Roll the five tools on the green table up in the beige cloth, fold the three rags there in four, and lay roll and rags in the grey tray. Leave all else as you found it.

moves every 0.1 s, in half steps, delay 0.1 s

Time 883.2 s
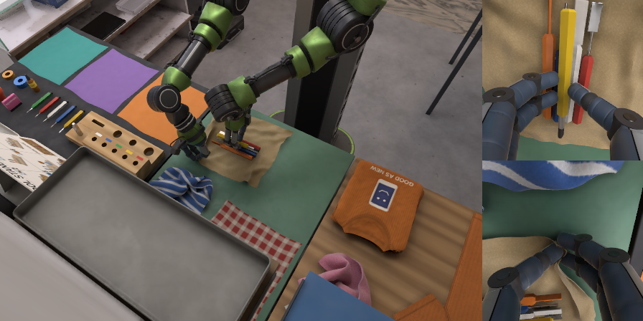C557 R458729400498600501413498549000t500492646i512503647m488503648e487641475 L491724409497600495549506587008t500514646i512488647m488489647e557633428

L502506501
hold
hold
hold
L502500501
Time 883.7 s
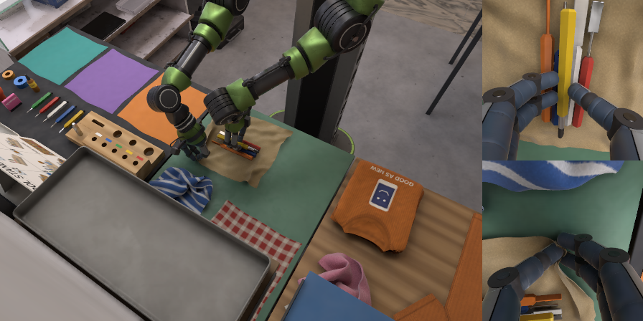C557 R458729400498600501413498549000t500492646i512503647m488503648e487641475 L491725409498600496549505587008t500514646i512488647m488489647e556633427

L500500503500502500500
L498502503
L496500505500504500500
L498500503
hold
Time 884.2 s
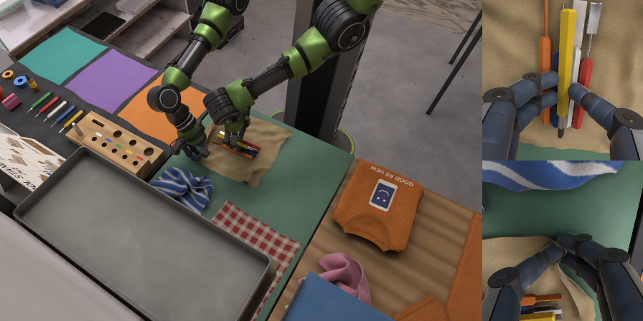C557 R458729400498600501413498549000t500492646i512503647m488503648e487641475 L490726410498600496550505586008t500514646i512488647m488489647e554632427

hold
hold
Lt500492497i500506498m500506498
Lt500501500i500501500m500501500
Lt500502500i500499500m500499500
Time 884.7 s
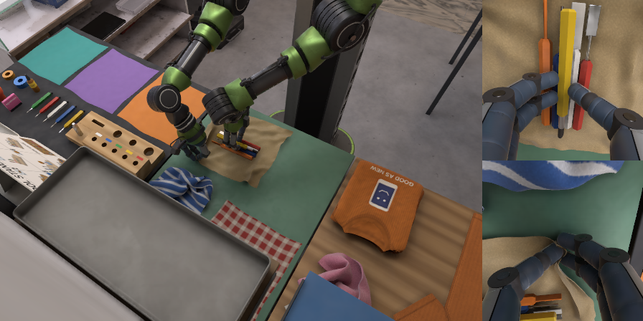C557 R458729400498600501413498549000t500492646i512503647m488503648e487641475 L490726410498600496551505586009t500515646i512487647m488489647e554632427

Lt500503500i500497500m500497500
Lt500503500i500496500m500496500
hold
Lt500501500m500496500
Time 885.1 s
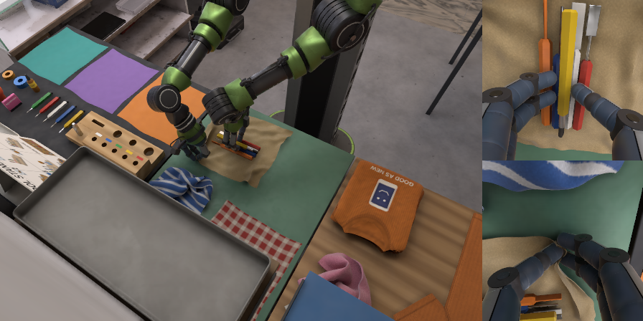C557 R458729400498600501413498549000t500492646i512503647m488503648e487641475 L490726410498600496551505586016t500518646i512484647m488485647e554632427

Li500499499m500498499
hold
Lt500499500
hold
hold
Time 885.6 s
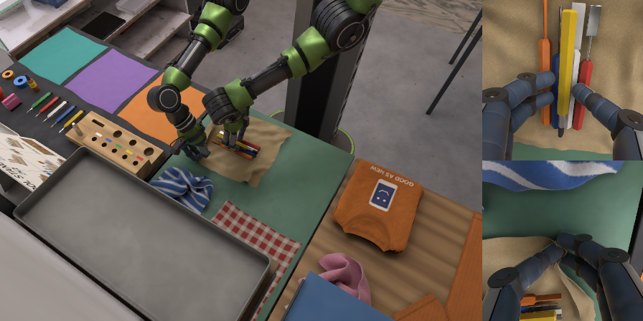C557 R458729400498600501413498549000t500492646i512503647m488503648e487641475 L490726410498600496551505586017t500518646i512483647m488483647e554632427

L502488501498500503500
L503478502495498504500
L503470502491498506500
L506470502491498506500
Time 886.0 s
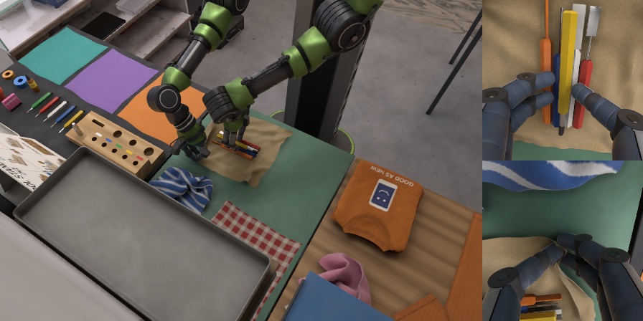C557 R458729400498600501413498549000t500492646i512503647m488503648e487641475 L490724410497600495550506586017t500518646i512483646m488483647e556633428

L506474502491498506500
L507480500492496504500
L507486498495488504500
L505490494499478504500
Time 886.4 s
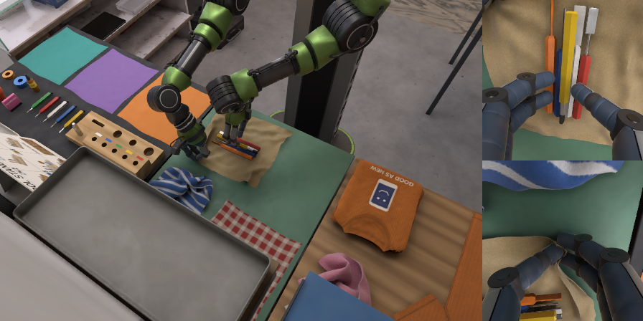C557 R458729400498600501413498549000t500492646i512503647m488503648e487641475 L490720410494599489548513587017t500518646i512483646m488483647e563637431

L507494488502470504500
L509494484503468502500
L510494480503468502500
L513494477503468502500
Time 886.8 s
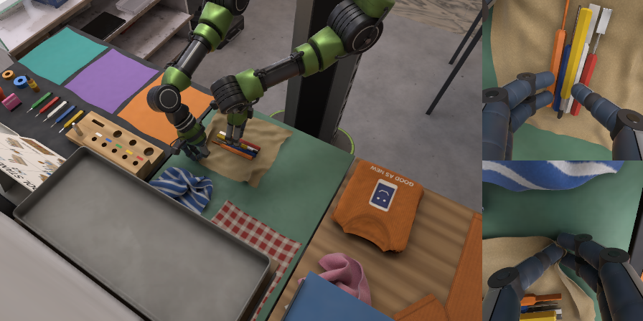C557 R458729400498600501413498549000t500492646i512503647m488503648e487641475 L491719408494599488535513593017t500518646i512483646m488483647e565638431

L513496472503468502500
L515494471503468502500
L514494468503466502500
L515496466503466502500
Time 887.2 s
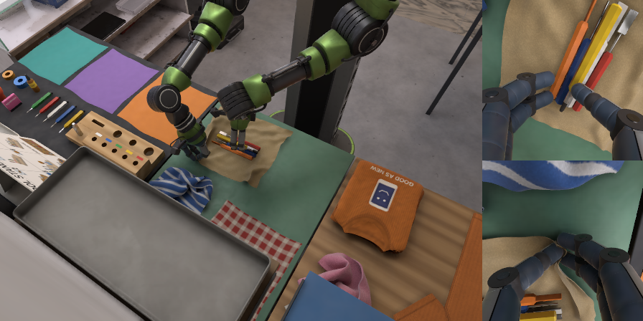C557 R458729400498600501413498549000t500492646i512503647m488503648e487641475 L493718403495599490514511598017t500518646i512483646m488483647e569639429

L515496466503468502500
L515498466503468502500
L513498470503468502500
L513498470503468502500
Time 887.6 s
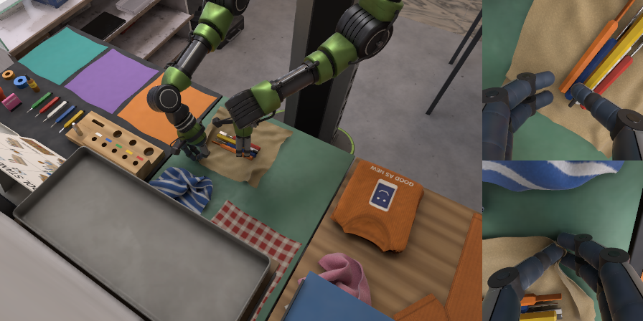C557 R458729400498600501413498549000t500492646i512503647m488503648e487641475 L496717397496600491494509599017t500518646i512483646m488483647e571639428

L512498471503468502500
L511498473503468502500
L508498476502468501500
L507498480502468501500
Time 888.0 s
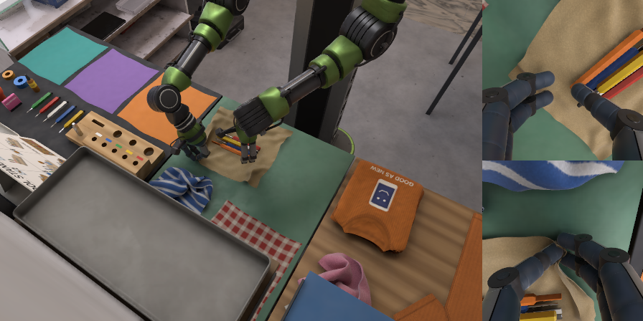C557 R458729400498600501413498549000t500492646i512503647m488503648e487641475 L497717392496600492475506597017t500518646i512483646m488483647e573640427

L507500480503468500500
L507502480503468500500
L507504480501468498500
L508504483501468498500
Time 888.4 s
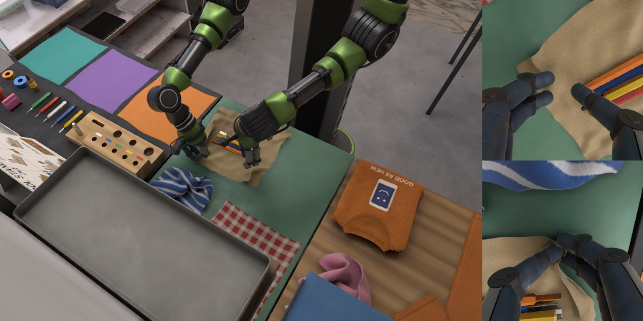C557 R458729400498600501413498549000t500492646i512503647m488503648e487641475 L498717388498600494457505590017t500518646i512483646m488483647e574640426

L508504483501466498500
L508504483503466500500
L505506484503468500500
L505508484503468500500
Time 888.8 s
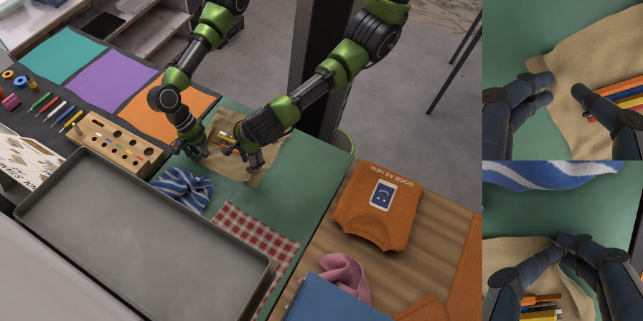C557 R458729400498600501413498549000t500492646i512503647m488503648e487641475 L499718385500600495440504580017t500518646i512483646m488483647e575640426

L505508484501468498500
L505508484501468498500
L505510486501468498500
L504510488501468498500
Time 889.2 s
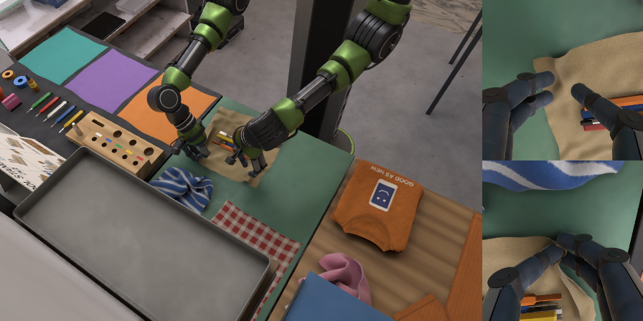C557 R458729400498600501413498549000t500492646i512503647m488503648e487641475 L500720382502600496426504567017t500518646i512483646m488483647e576640426

L504510488503468500500
L504510488502470501500
L503506492500478500500
hold
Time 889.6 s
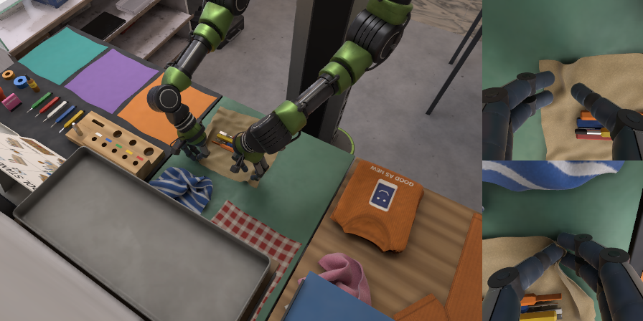C557 R458729400498600501413498549000t500492646i512503647m488503648e487641475 L500722380503600499414503551017t500518646i512483646m488483647e577640426

hold
hold
hold
hold
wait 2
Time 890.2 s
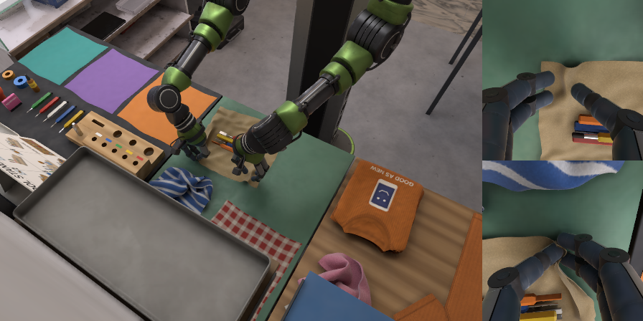C557 R458729400498600501413498549000t500492646i512503647m488503648e487641475 L500722380503600498413504549017t500518646i512483646m488483647e577640426

hold
L500504500t500506500i500495500m500495500
L500510497
L498516496
L500516497
L498516499m500499500
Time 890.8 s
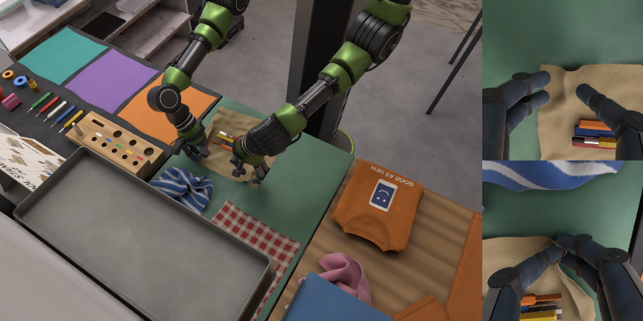C557 R458729400498600501413498549000t500492646i512503647m488503648e487641475 L500725379504600498413504549027t500523646i512479647m488479647e575640425

L500514500
L500514500
L502512501
L502512501
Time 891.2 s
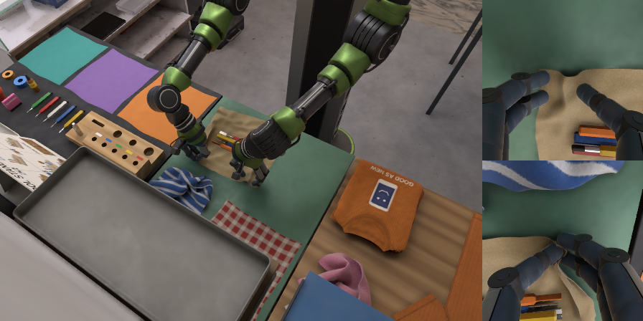C557 R458729400498600501413498549000t500492646i512503647m488503648e487641475 L500727379503600498413504549028t500524646i512478647m488478647e574639424

L502512501
L502512501
L502510501
hold
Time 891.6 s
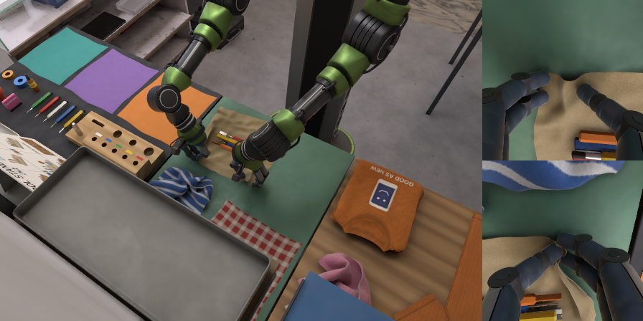C557 R458729400498600501413498549000t500492646i512503647m488503648e487641475 L500729379503600498413504549027t500523646i512478647m488478647e573639423

hold
hold
Lt500496500i500504500m500504500
L502504501t500495500i500505500m500505500
L500504503
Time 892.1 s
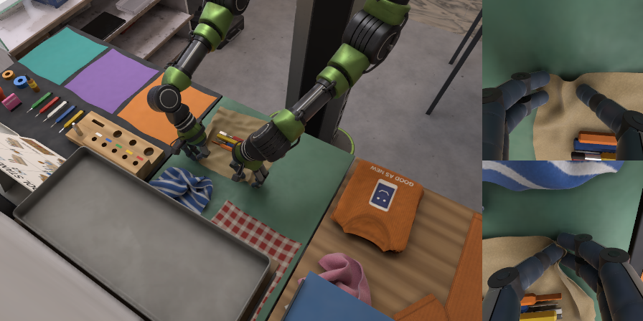C557 R458729400498600501413498549000t500492646i512503647m488503648e487641475 L499729379503600498413503549025t500522645i512480647m488480647e573639423

L499504504t500495500i500505500m500505500
Lt500496500i500505500m500505500
L499504504t500496500i500505500m500505500
Lt500496500i500505500m500505500
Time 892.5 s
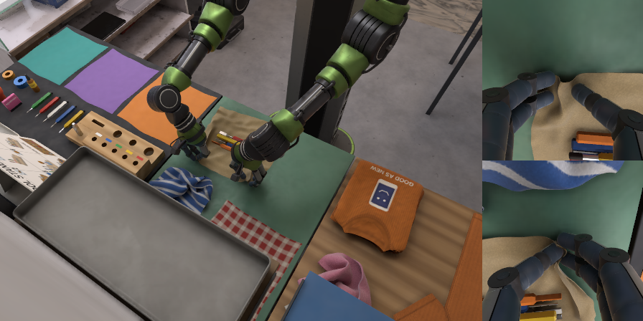C557 R458729400498600501413498549000t500492646i512503647m488503648e487641475 L499729379503600498413503549014t500517645i512486647m488485647e573639423

L499502504t500496500i500505500m500505500
Lt500496500i500505500m500505500
L499502504t500496501i500505500m500505500
Lt500496501i500505500m500505500
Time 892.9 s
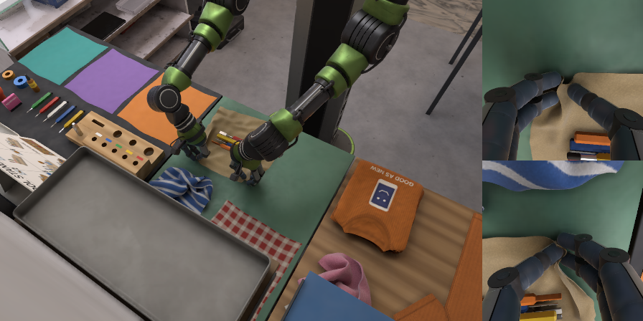C557 R458729400498600501413498549000t500492646i512503647m488503648e487641475 L498729379503600498413504549004t500513645i512491647m488491647e573639423

Lt500496500i500505500m500505500
Lt500495500i500506500m500506500
Lt500494500i500506500m500506500
Lt500496499m500506499
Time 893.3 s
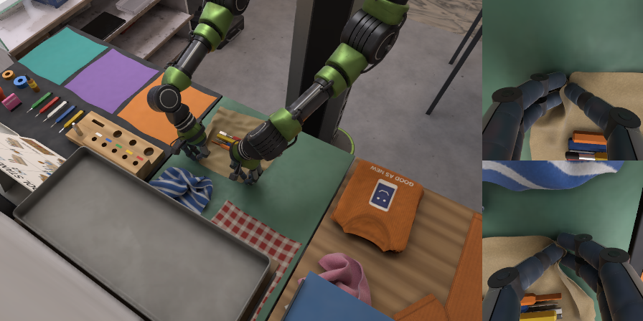C557 R458729400498600501413498549000t500492646i512503647m488503648e487641475 L498729379503600498413504549000t500510646i512496647m488494648e572638423

Lt500492496i500506497m500507497
Lt500485493i500511494m500512494
Lt500481491i500514493m500515493
R502494501495500504500 L505498504495500504500
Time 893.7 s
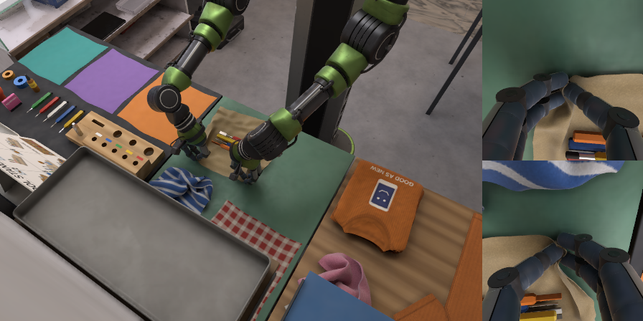C557 R458729400498600501413498549000t500492646i512503647m488503648e487641475 L498729379503600498413504549000t500509646i512497647m488496647e572638423

R502488504488500506500 L505490506488500506500
R505484506484500508500 L507484508484500508500
R506482509483500510500 L506480509483500510500
R509484512483500510500 L506480509483500510500
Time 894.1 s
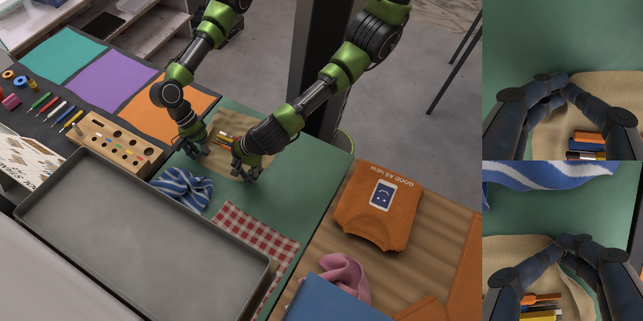C557 R459727400494600494413498549000t500492646i512503647m488503648e491643481 L498727380499600490413504549000t500508646i512497647m488497647e578641428

R508484513482500511500 L506480509482502511500
R508484513480500513500 L507480510480506513500
R509482514476500515500 L509480514478510516500
R511482518474500515500 L511480518475512516500
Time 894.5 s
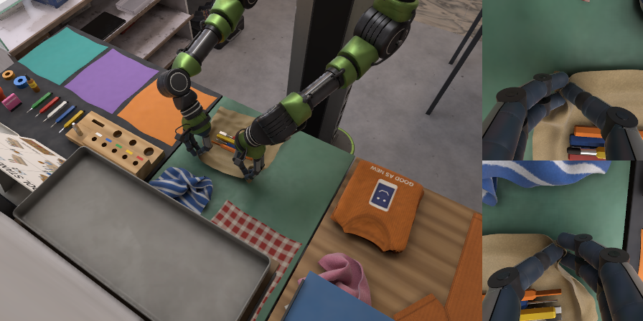C557 R460724402487598482413498549000t500492646i512503647m488503648e497644490 L499724381492597479414503551000t500508646i512497647m488497647e585643434

R513482522474500515500 L514482521474514518500
R515484524474500515500 L516484522474516518500
R515486524474500515500 L514488521475516516500
R513490522474500515500 L513490520477514517500
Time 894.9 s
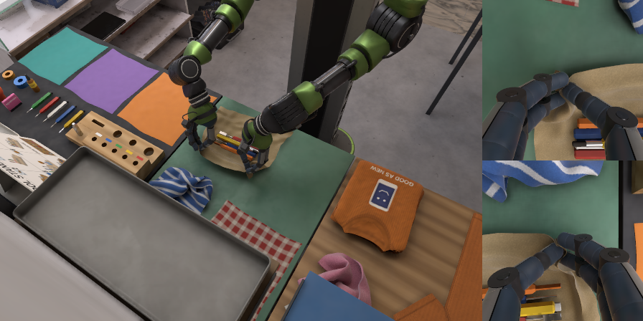C557 R462721405479592467413498549000t500492646i512503647m488503648e504645501 L501721385479592466418503558000t500508646i512497647m488497647e594645442

R511492521475500513500 L513494520480514517500
R511494521476500515500 L513494520480514517500
R513496522478500513500 L514496518480514517500
R515496524478500513500 L514496518480512517500
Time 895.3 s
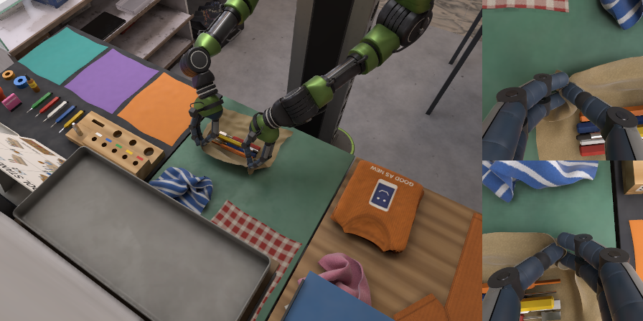C557 R463720408472584454413498550000t500492646i512503647m488503648e510644510 L503720388467584457423503564000t500508646i512497647m488497647e602645447

R515496524478500513500 L515498519481512518500
R513498522478500513500 L514498521481512518500
R513500522475500513500 L513498520481512518500
R513502522475500513500 L511500521480512520500
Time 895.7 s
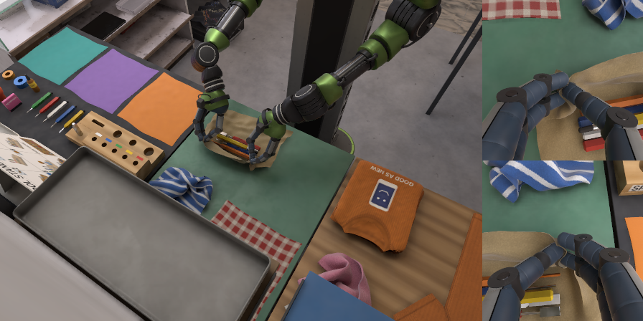C557 R465720412466575443413498550000t500492646i512503647m488503648e515642516 L505719391455575451428502569000t500508646i512497647m488497647e608644451

R513502525474500515500 L513504522479510521500
R513504525474500515500 L515506524477508523500
R515506526474500515500 L516508522479506524500
R515508524474500515500 L514506521479506524500
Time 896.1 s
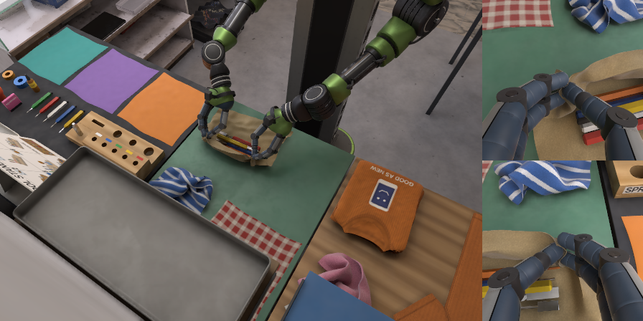C557 R467720415461564434413498550000t500492646i512503647m488503648e518641520 L506719394445563445431502572000t500508646i512497647m488497647e612644454

R515510524474500515500 L515508519480506523500
R511510521474500515500 L514508518479504521500
R510508520474500515500 L510508517480502520500
R510510517475500513500 L510510517481500521500
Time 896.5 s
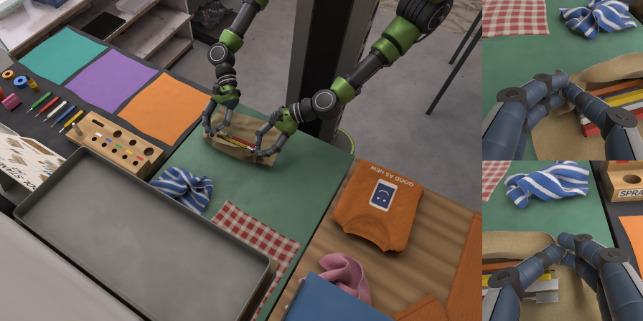C557 R470721419455547424414499550000t500492646i512503647m488503648e521640522 L509721397435547440433502574000t500508646i512497647m488497647e615643455

R510510517475500513500 L508510516481500521500
R509510514476500515500 L509510514481500521500
R508510513478500513500 L507510510481500521500
R504506508486500509500 L505506506
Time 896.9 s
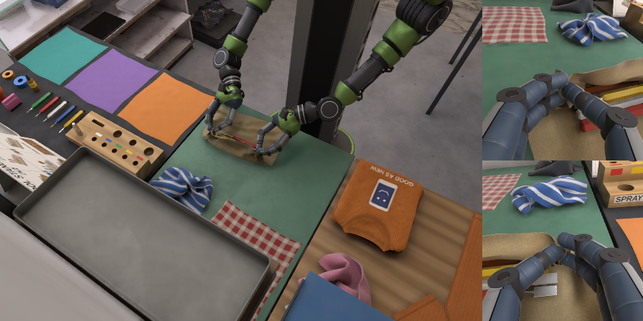C557 R471723422452532418414499550000t500492646i512503647m488503648e521641519 L510722400430532436432501574000t500508646i512497647m488497648e613643453

R501504506492500504500
hold
L502500501
hold
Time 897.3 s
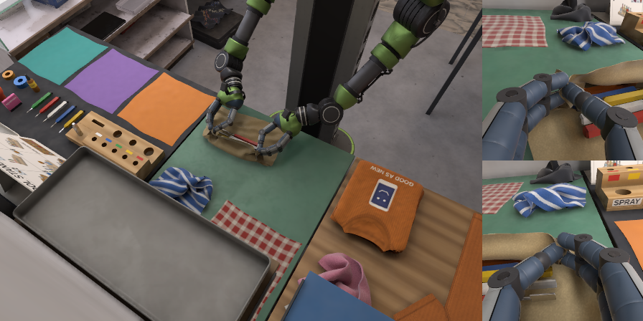C557 R471723422451528417414499550000t500492646i512503647m488503648e520641518 L510723400430528435432501573000t500508646i512497647m488497648e612644452

hold
hold
hold
hold
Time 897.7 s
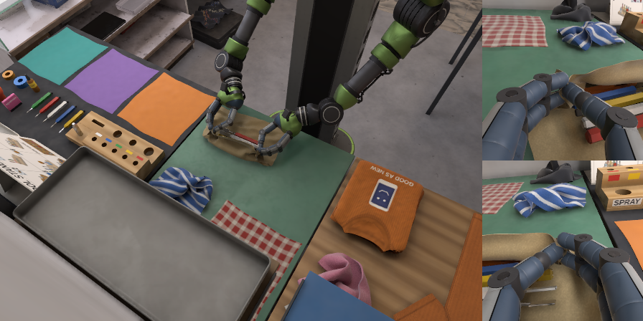C557 R471723422451528417414499550000t500492646i512503647m488503648e520641518 L510723400430528435432501574000t500508646i512497647m488497648e612644452

hold
hold
hold
hold
